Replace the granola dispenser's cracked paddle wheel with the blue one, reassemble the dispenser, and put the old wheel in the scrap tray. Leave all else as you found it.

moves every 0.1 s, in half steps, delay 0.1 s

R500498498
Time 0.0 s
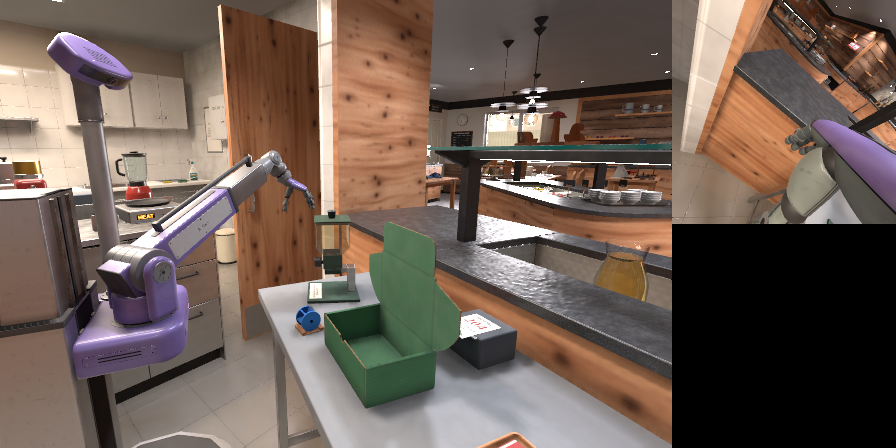C512 R461562617500600500593500537093t515490622i521603619m504605623r487605619l472601598e427522582

B496497500
B486491500
B473482500
B462474500
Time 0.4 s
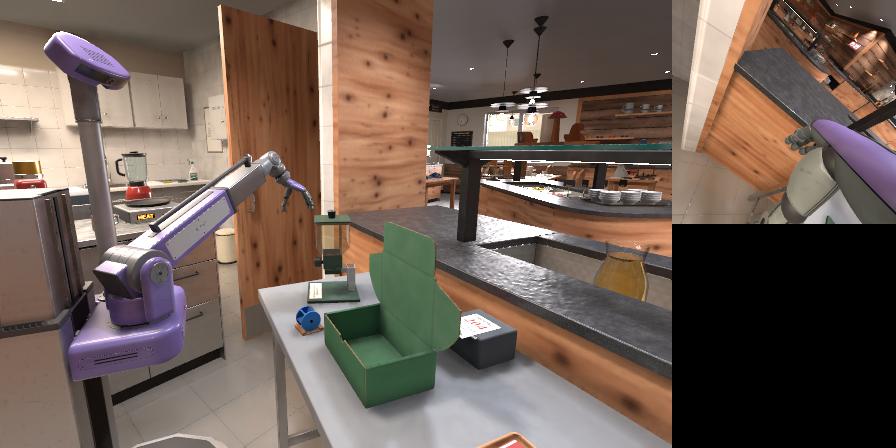C512 R457563612500600500593500537093t515490622i521603619m504605623r487605619l472601598e423522576

B455469501
B453468501
B457471501
B466477500
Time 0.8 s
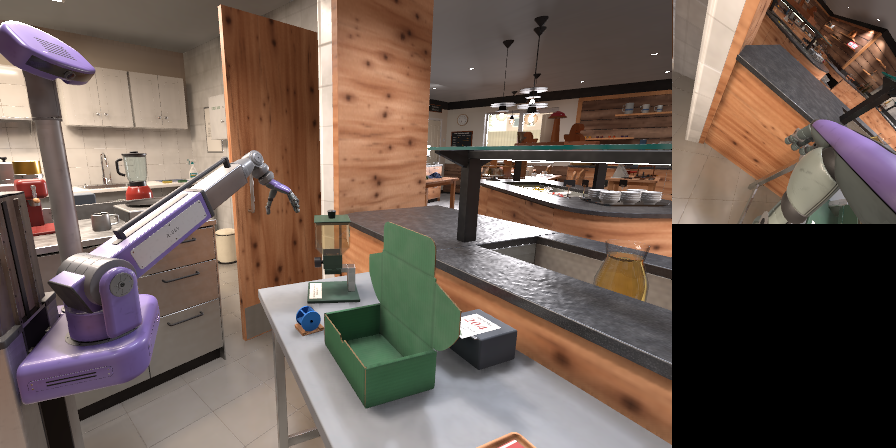C512 R443562591500600500593500537093t515490622i521603619m504605623r487605619l472601598e410522558

B477485500
hold
hold
hold
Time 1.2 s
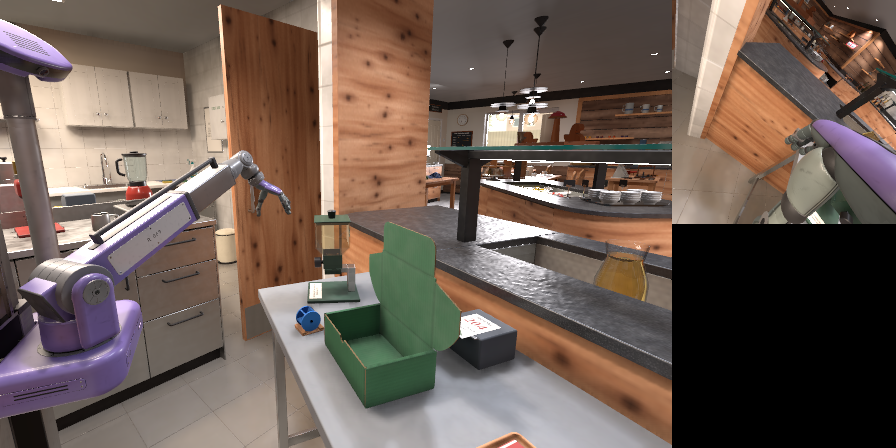C512 R440562588500600500593500537093t515490622i521603619m504605623r487605619l472601598e406522553

hold
hold
hold
hold
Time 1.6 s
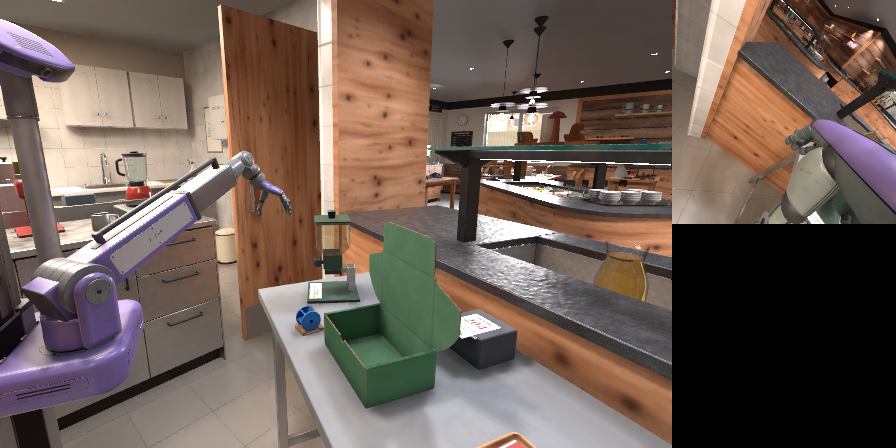C512 R440562588500600500593500537093t515490622i521603619m504605623r487605619l472601598e406522553

hold
Rt500496500i500506498m500502499r500501500
Rt499486496i500516492m500511495r500506497l500503498
Rt499479490i500522486m500516490r500512493l499507495
Rt501478484i500520484m500521484r500520486l498514488
Rt500486487i500512488r500520484l497518482
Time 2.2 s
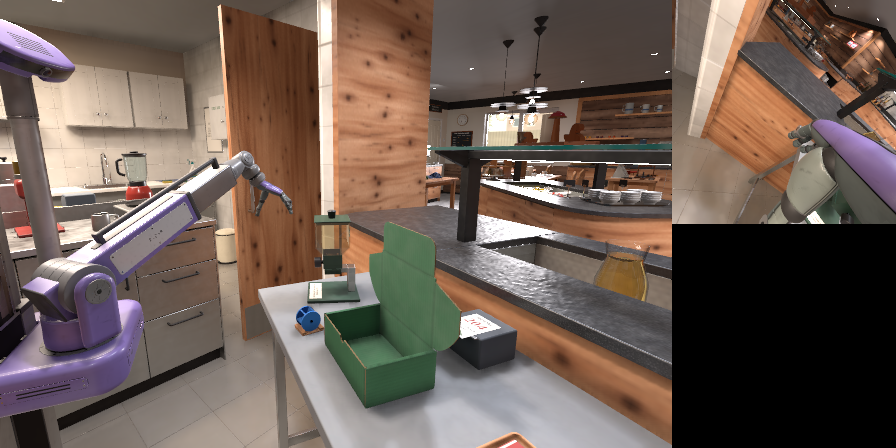C512 R440562588500600500593500537093t514473616i521622609m504618616r487615615l471607595e406522553

Ri500507491m500510490r500513488
Rt500498497i500502496m500505495r500505494
Rr500503496l499503495
R500498496t500501500i500495504m500497502r500494504l501498503
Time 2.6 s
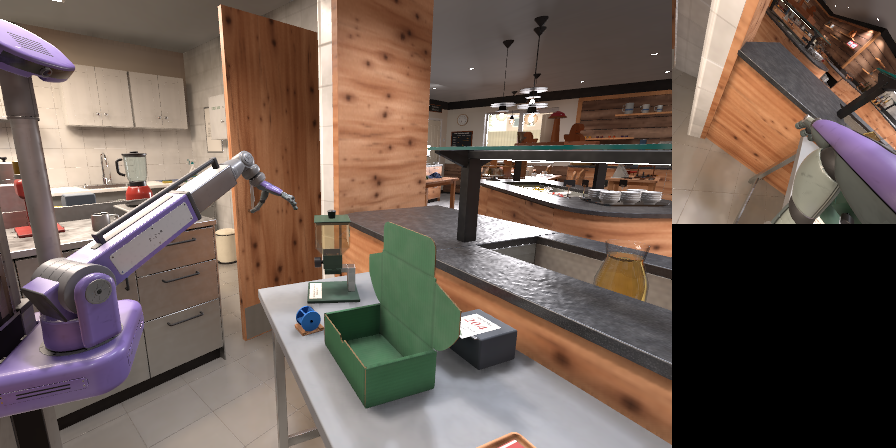C512 R440562588500600500593500537093t515463605i521631599m504631603r487631601l468622579e406522553

R504496490504504498500t500504503i500494505m500495505r500494505
R508494482510508494500t500505503i500495505l501498503
R511490472516516490500t500505503i500495504m500496504r500496503l501497504
R513488462522522488500t500505503i500496504m500496504
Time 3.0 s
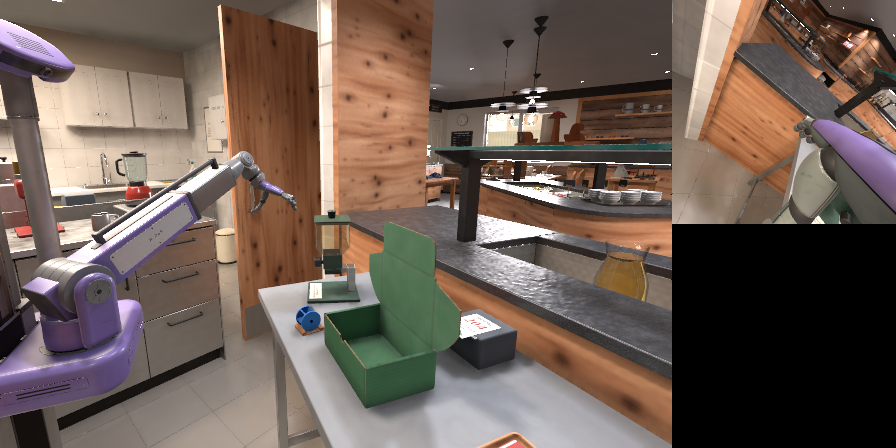C512 R441562586503600504594496534093t515467608i521625604m504627608r487625606l469620582e405523548

R517486456524524486500t500501501i500499501m500499501
R519486454526526485500t500507505i500496502m500497501l501499501
R521488454526526483500t500502501i500499501m500498501
R519488454526526483500t500503502i500497502
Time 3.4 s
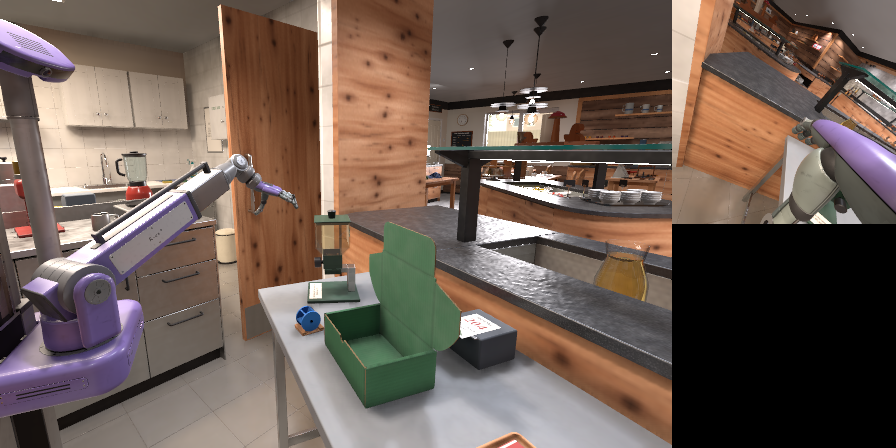C512 R446559577516596521597481512093t515473612i521621607m504623610r487623607l470618585e401527538

R519488454526526483500t500499499i500501500m500500501
R519486454528528483500
R521488454528528483500
R519488454526526483500
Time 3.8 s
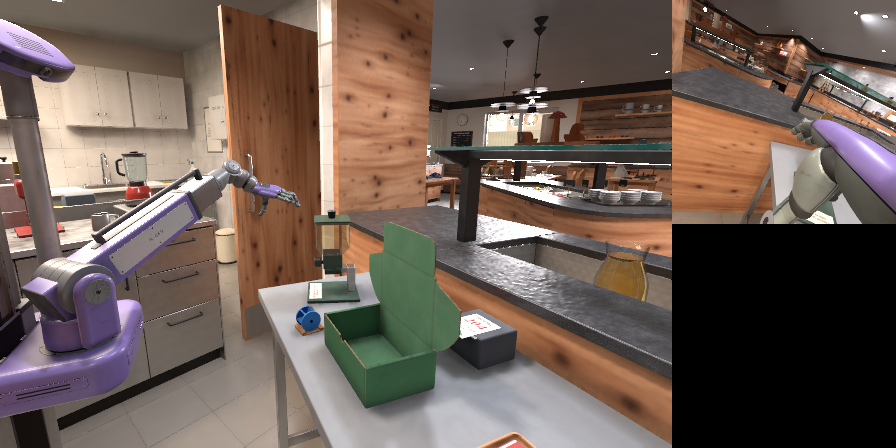C512 R450557569530589533595471492093t515472611i521621607m504623611r487623607l470618585e398532529

R519488456526526483500
R519488456526526485500
R519488456526526485500
R519490456526526483500
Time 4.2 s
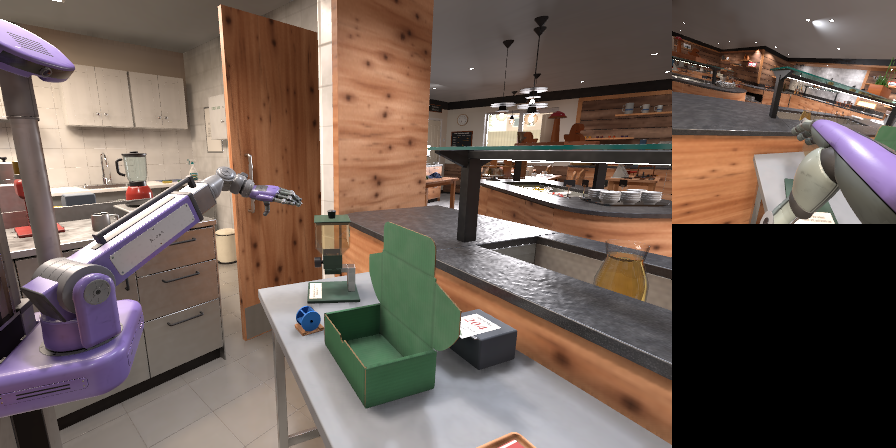C512 R454554561546578542588465469093t515472611i521622607m504623611r487623607l470618585e396536524

R519490456526528483500
R519490456526528483500
R519488458526528483500
R521488458526526483500
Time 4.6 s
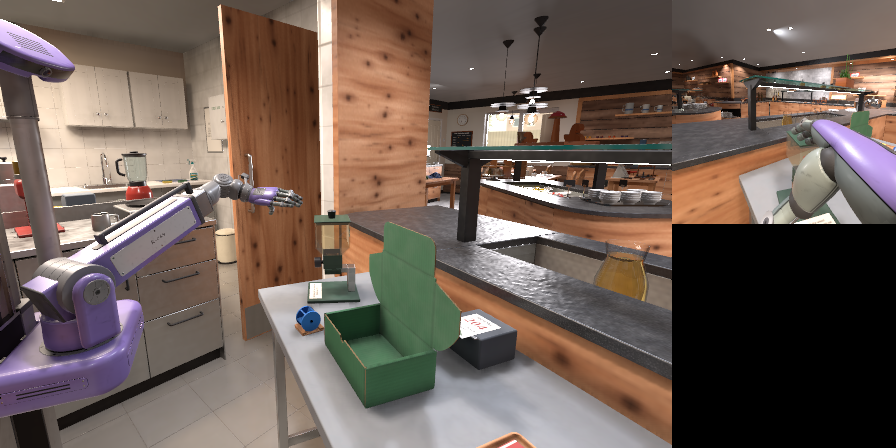C512 R459552552562564544576463447093t515472611i521622607m504623611r487623607l470618585e395541521

R521490458528526483500
R519490458528528485500
R519490458526528485500
R521488458526528483500
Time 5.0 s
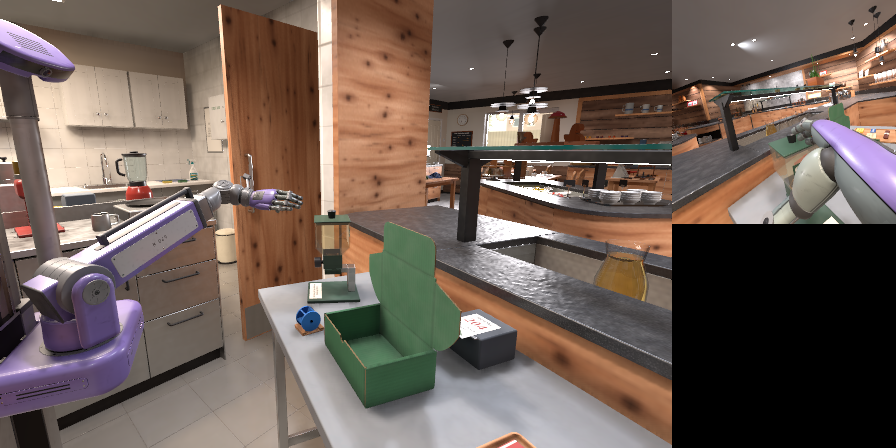C512 R463549544577548542560467427093t515472611i521622607m504623611r487623607l470618585e397545520

R521490458526526483500
R521490458526526483500
R521488460526526483500
R521488460528528483500
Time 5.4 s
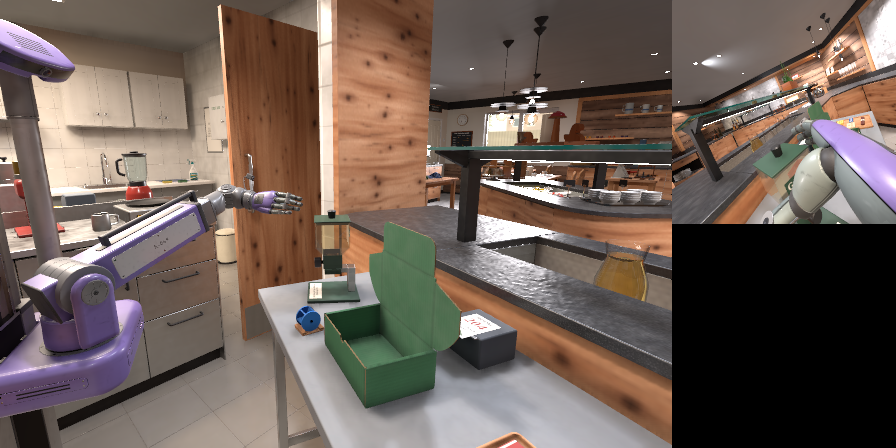C512 R468546535588532534542476413093t515472611i521622607m504623611r487623607l470618585e400548520

R521490460526528485500
R521490460526528485500
R521490464526526485500
R519490466524524486500
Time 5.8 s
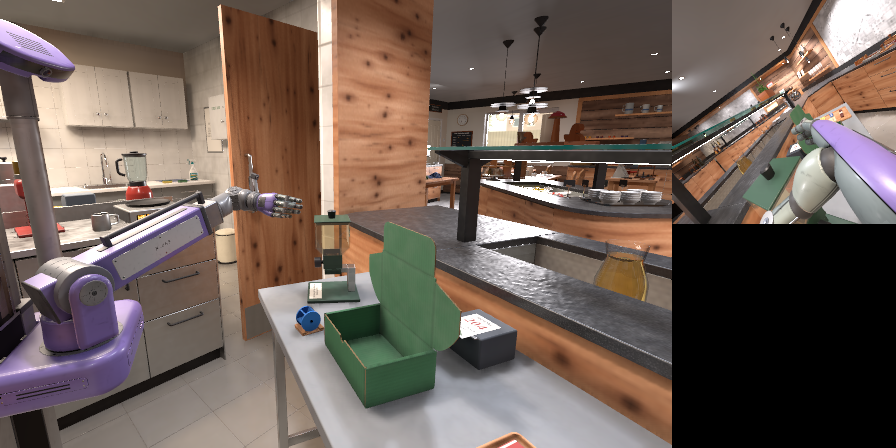C512 R473544526597515519521492402093t515472611i521622607m504623611r487623607l470618585e406549523

R515492472518518490500
R510494482510512494500
R504496490504506496500
R502498496502502498500
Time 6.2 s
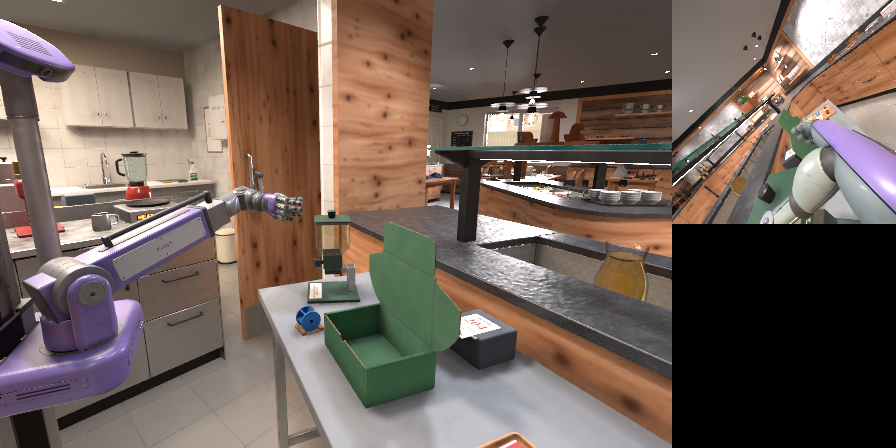C512 R476542522599508511511500401093t515472611i521622607m504623611r487623607l470618585e409549524

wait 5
R500498496
hold
hold
hold
R500502496
R500514496e500516500
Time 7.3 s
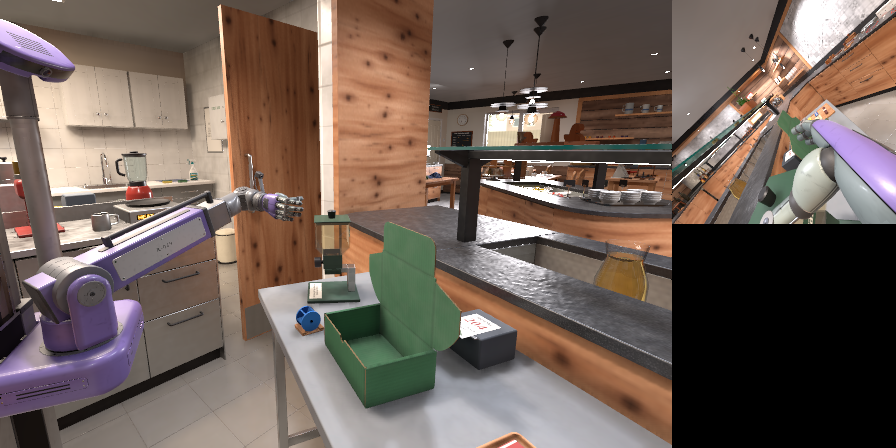C512 R476543522599508511511500401093t515472611i521622607m504623611r487623607l470618585e410549524

R500532498e500532500
R500546498e500546500
R500546498e498546500
R500546498e500546500
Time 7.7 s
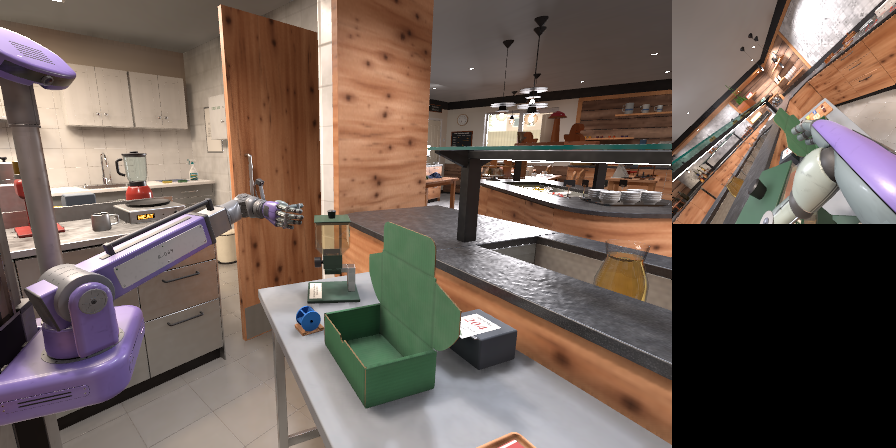C512 R476551522599508511511500401093t515472611i521622607m504623611r487623607l470618585e410557523

R500540498e500540500
R500532498e500534500
R500536498e500538500
R500542498e500544500
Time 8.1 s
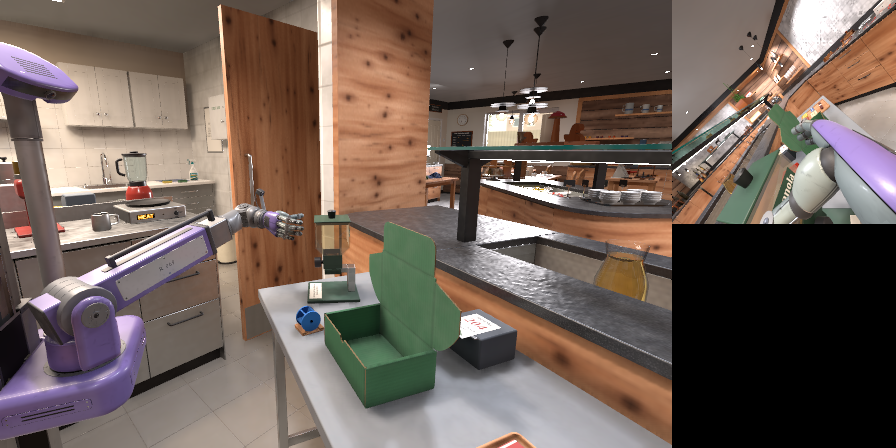C512 R476559522599508511511500401093t515472611i521622607m504623611r487623607l470618585e410565524

R500540498e500542500
R500524498e498526500
hold
hold
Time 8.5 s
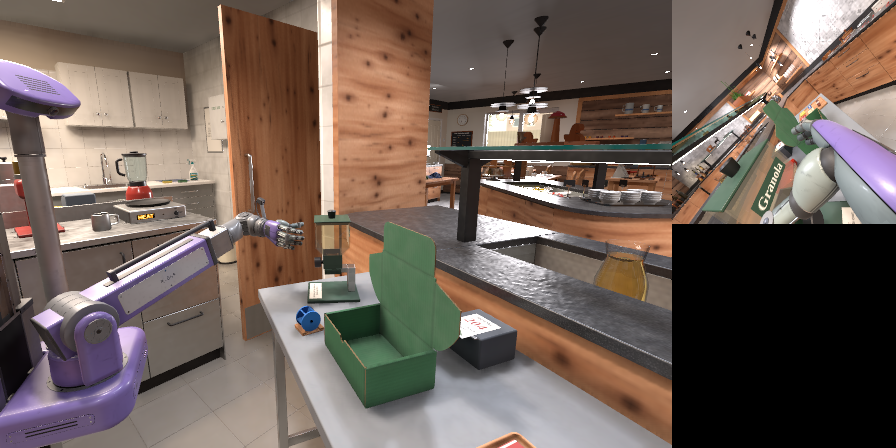C512 R476565522599508511511500401093t515472611i521622607m504623611r487623607l470618585e410571524

hold
hold
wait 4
R512502500t500501503i500496503m500496503r500499502l501498502
R526504501t500505504i500494504m500494504r500497503l501497503
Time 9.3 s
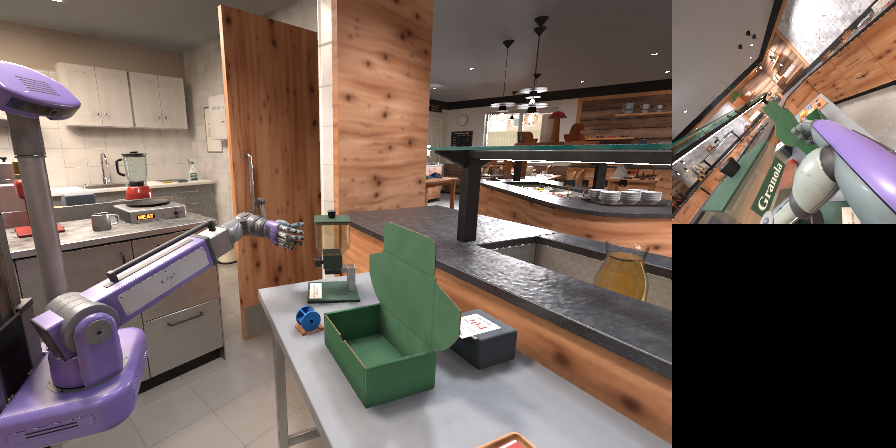C512 R476565522599508511511500401093t515472611i521621607m504623612r487623607l470617585e410571524

R546506505t500505504i500494504m500494504r500496503l501497503
R556508507i500495504m500495504r500494504l501497503
R552506507500498502500i500496503m500495503r500495504l500497503
R538504503t500501500i500495503m500495503r500496503l500497503
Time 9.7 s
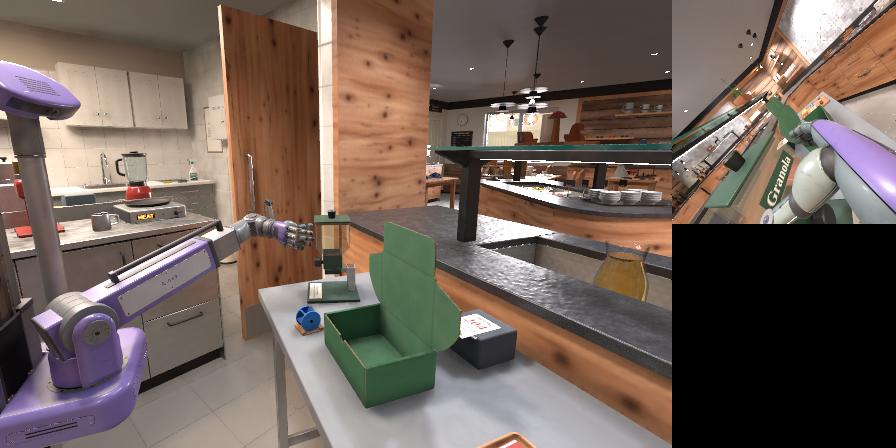C512 R485566524599508511511500401093t515477616i521614613m504616617r488618612l472614589e419572526

R518500500t500501499i500494503m500495503r500495503l500496503
Rt500502500i500499500m500495503r500494503l500495504
Rt501504502m500495503r500495503l500495504
Rt500504503m500495503r500497502l500495504
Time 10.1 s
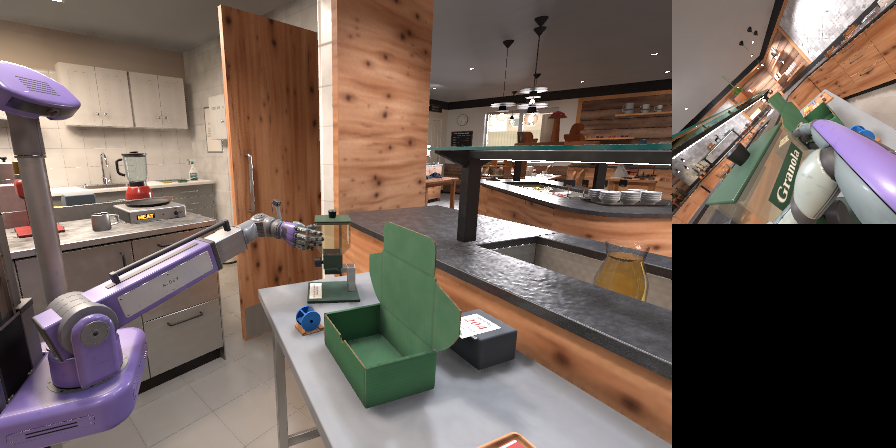C512 R489567524599508512512500401093t515480616i521612614m504609621r488612615l471608593e421572526

Rt500504503i500501500m500495502r500502499l500495503
Rt500504502m500500499l500495503
Rt500502501m500498501r500499500
Rt501518503i500492503m500492502
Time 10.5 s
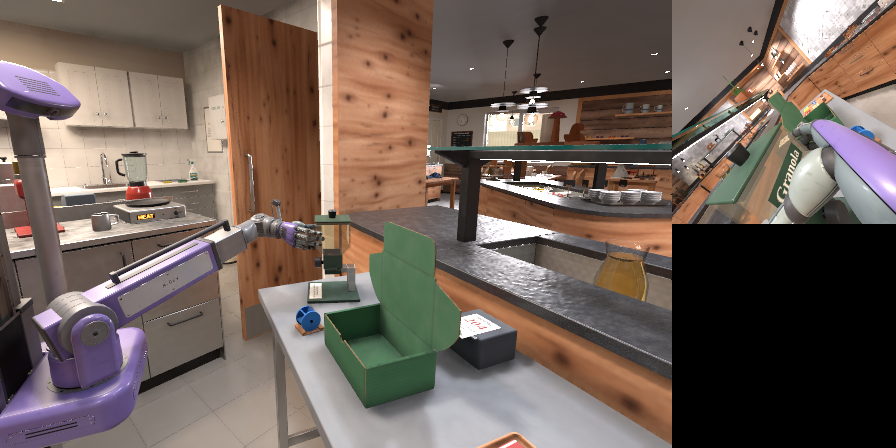C512 R489567524599508512512500401093t515483619i521613613m504608621r488613615l471602598e421572526

R502498498t502537503i499482505m500484503r500496502
Rt503550500i499476506m500479502r500494502
Rt502548500
Rt502549500i500478505m500479502r500494502l500498501
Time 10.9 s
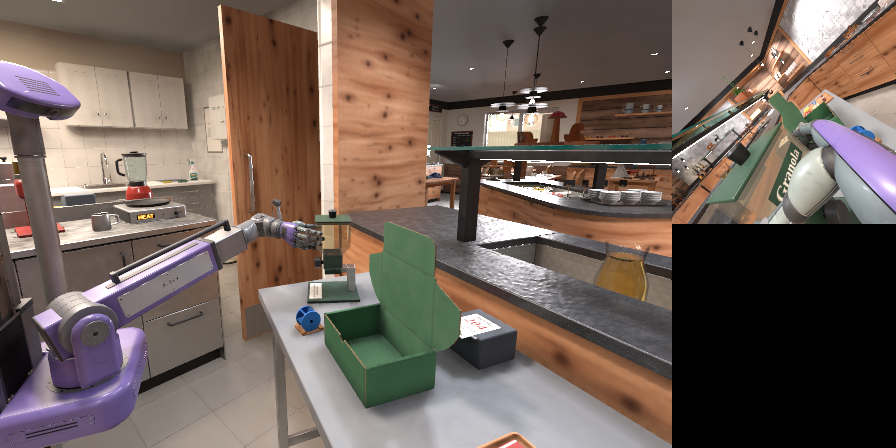C512 R489567524599508512512499401093t515487620i521609615m504607622r488610616l471601598e421572526

Rr500496501
Rr500497501
hold
R500494498502502496500
R496482498502502492500
R494464498502500490500
R494448498500500490500
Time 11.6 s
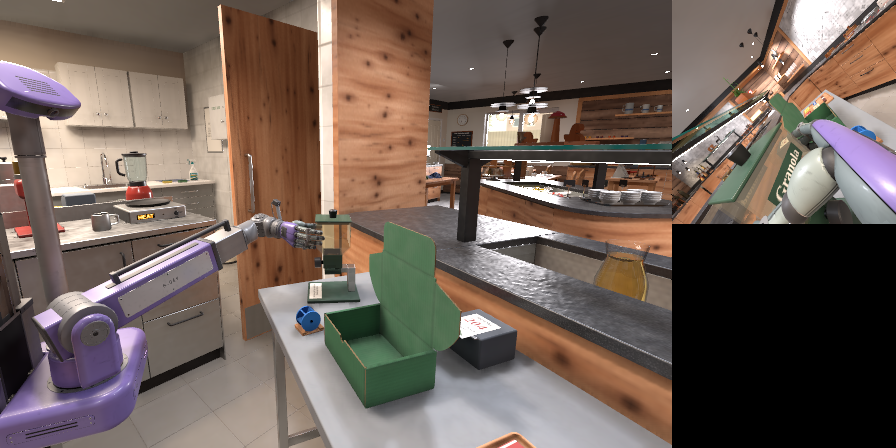C512 R488565524599505511511499401093t515488621i521609615m503607622r487611616l471602598e421571526

R498428496500500492500
R504404494t500548498m501478502l501497502
R512388488
R522384482502498498500
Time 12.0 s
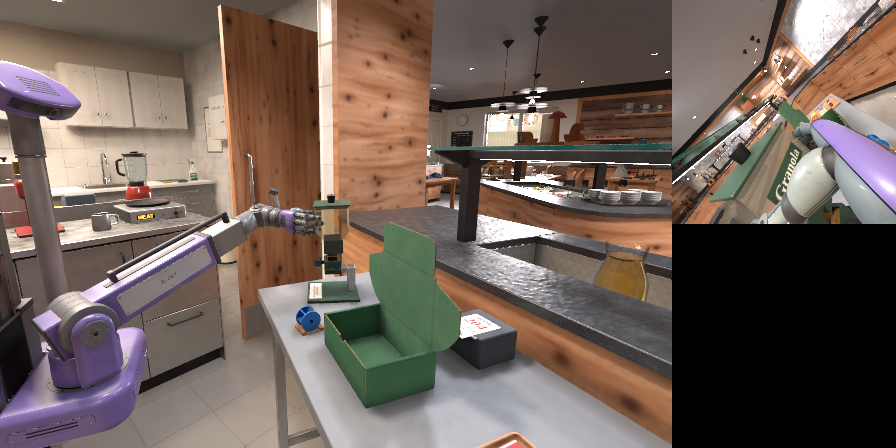C512 R489549524599502511511499401093t516489621i521611614m503608622r487611615l471602598e422557526

R531386473502496498500t499546498i500476506m501476503
R537390465500494498500
R543398453500494498500
R547404445500494498500t497545498r501495502l500498501
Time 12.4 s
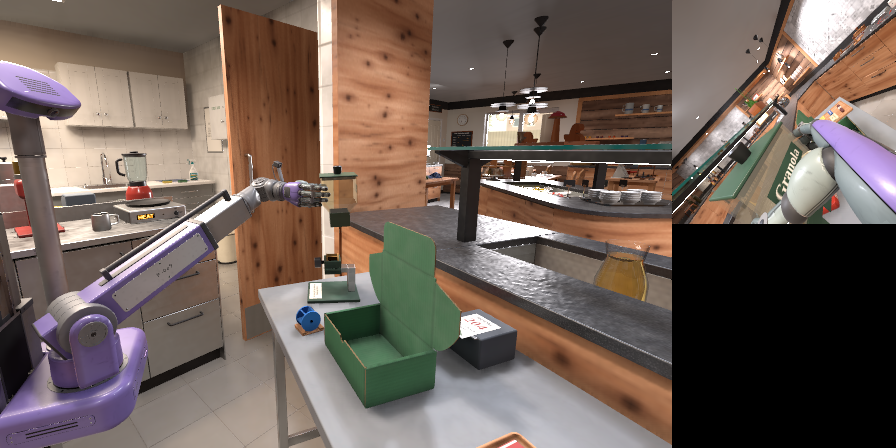C512 R495526519599502514514499401093t516489622i521611614m503609622r487612615l472602598e428538520

R551412437500494498500
R555420429500492496500
R558430421500492496500
R560438415500492498500m502474502r501494502
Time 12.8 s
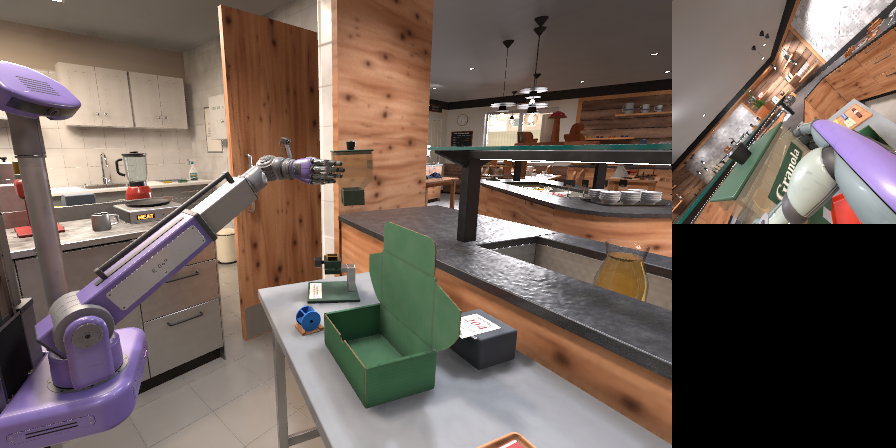C512 R506509506598502520520499402093t515489621i521611614m503609622r488612615l471602598e437525507

R562446411500492498500
R562456407502492498500
R564464403502492500500
R566470401500492500500
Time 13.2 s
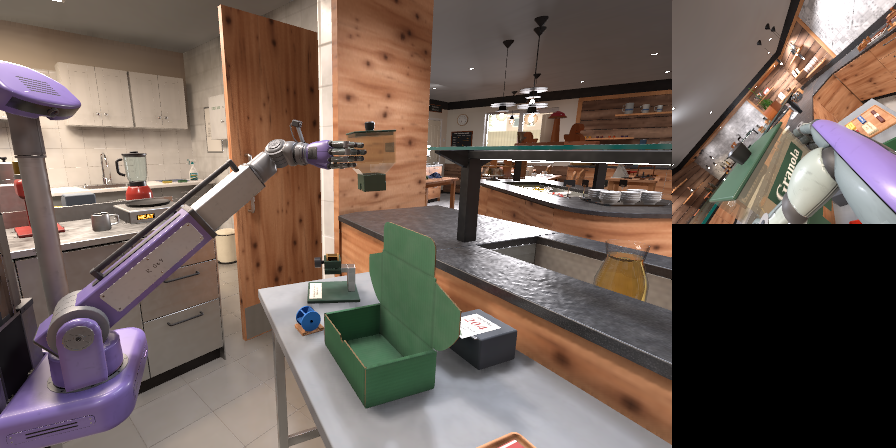C512 R519499489597501526526499403093t515489621i521611614m504609622r488612615l472602598e448516490

R564478401500492498500t498544498r500494502
R564484399500490498500
R564488399500490500500
R566492395500492500500
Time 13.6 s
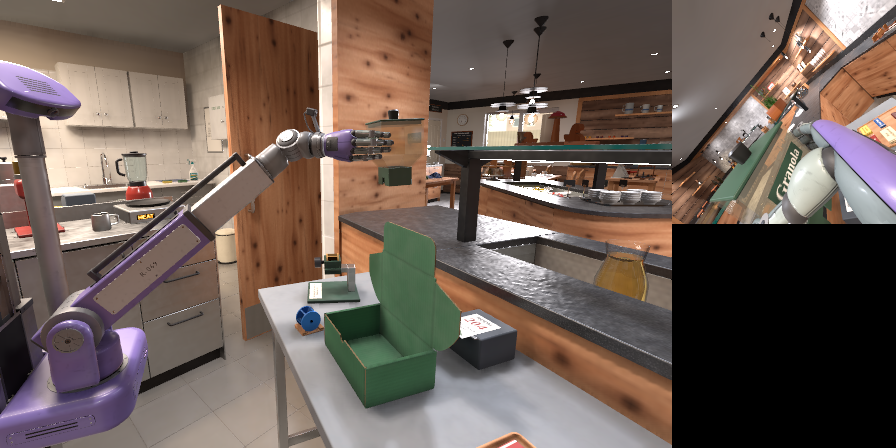C512 R533495469595501533533499405093t515489621i521611614m504609622r488612615l472602598e459513470

R566496397502492500500
R564502397502492500500
R562506399500492500500
R562512397500492498500t498543499i500475506r500495502
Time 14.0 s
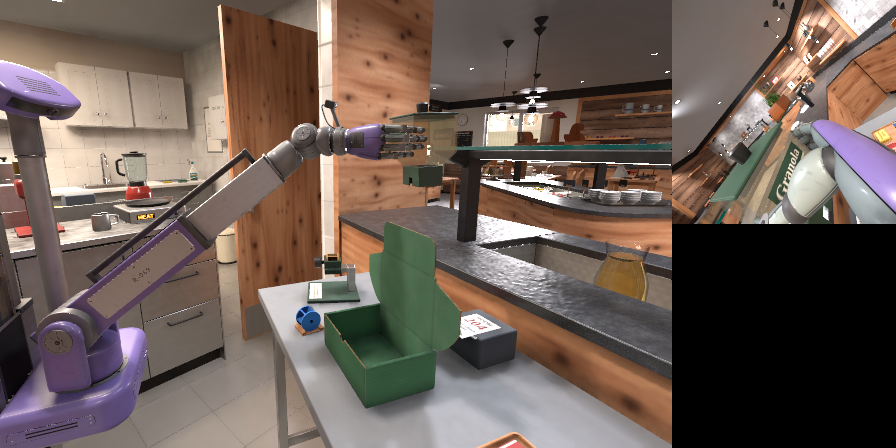C512 R546494449592502539539499408093t515489621i521611614m504609622r488612615l472602598e471512450

R562520397502492498500
R562528397502490500500
R558534401500492500500
R558542401500492500500
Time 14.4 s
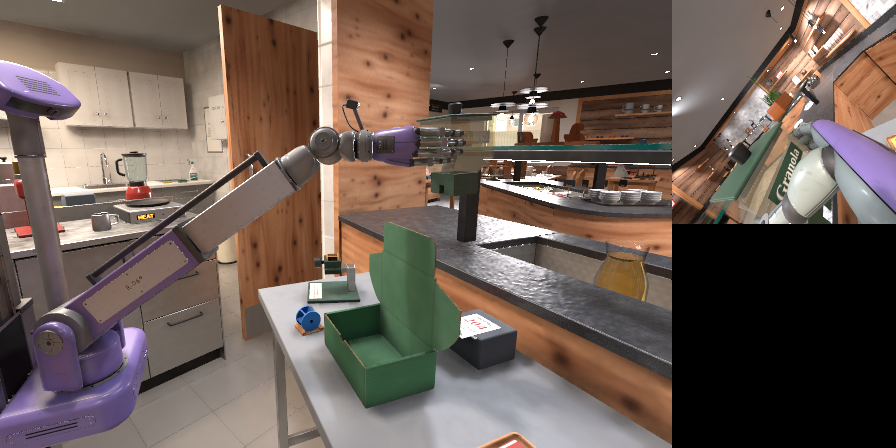C512 R560499427589501546546499411093t514489621i522611614m504609622r488612615l472602598e482516429

R554550405502492500500t498542499m501473503r500494503l500497502
R552560407502492500500
R546566411500494500500
R542570415500494500500r500491503
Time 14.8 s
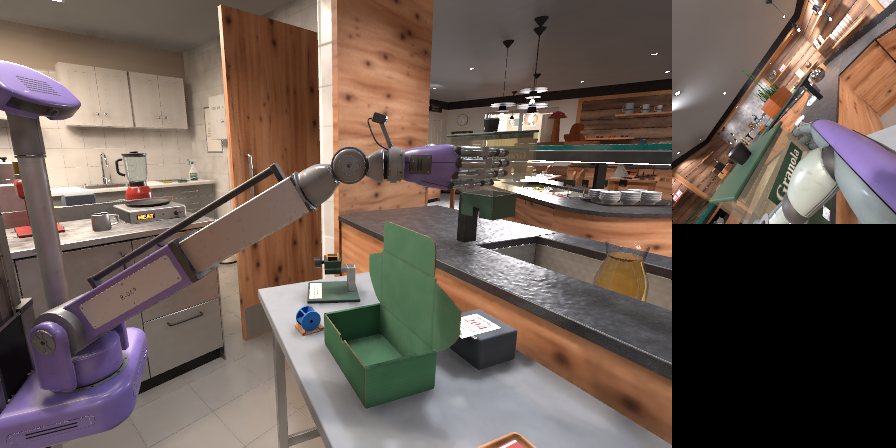C512 R570509411586501550550499414093t514489621i522611614m504609622r488612615l472601599e492525411

R538578421500494500500
R535584427500494500500
R531590433500496500500
R527592435502496498500
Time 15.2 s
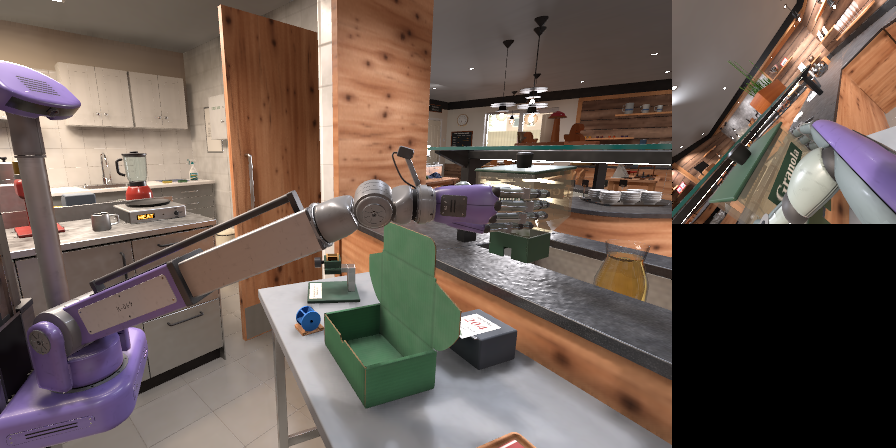C512 R578526395584502554554499416093t514489621i521611614m504608622r488611615l472601599e499540395

R523596442502496500500
R519598448500496500500t499542499m501473502r500493503l499499501
R517602454500496500500
R515606456
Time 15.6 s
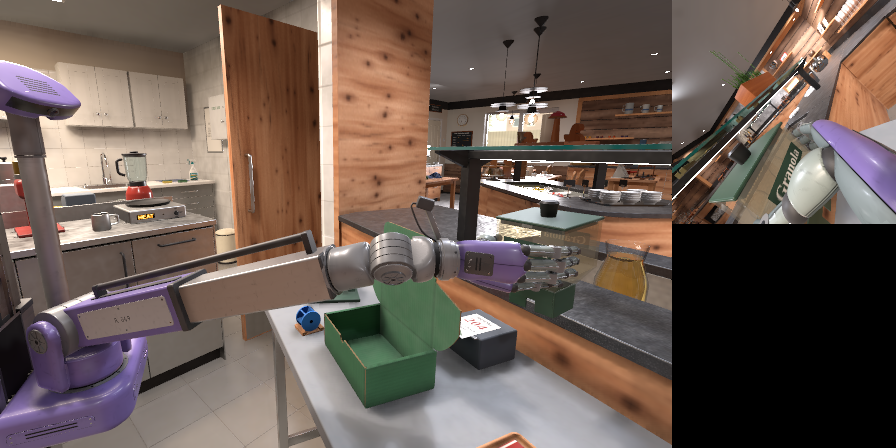C512 R583546384582501557557499418093t515489621i521611614m504608622r487611615l471601599e504558384

R511608460500498500500r500491503
R507610462500498500500
R505608468
R503606472500498500500
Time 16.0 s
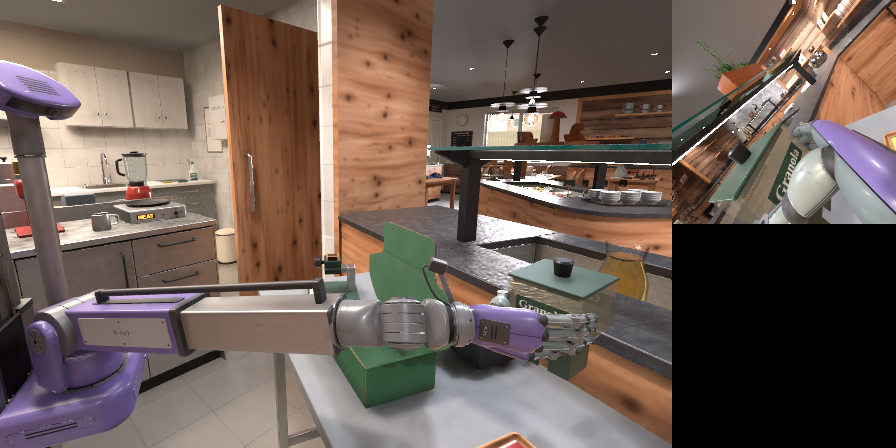C512 R586569375581501558558499419093t515489621i521611614m504608622r487611616l471601599e506578377

R502596480
R500582488500498500500
R498562496
R498544498
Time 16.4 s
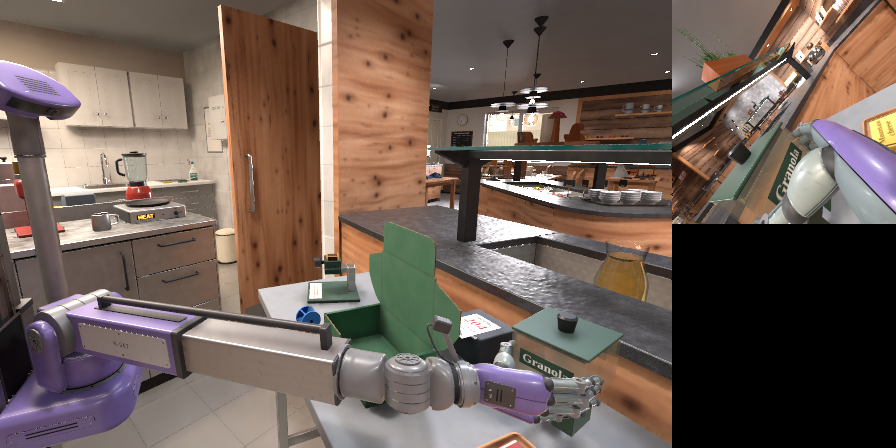C512 R587588372580501559559499420093t515489621i521611614m504608622r487611616l471601599e506593373

R498522500
R498508502
hold
hold
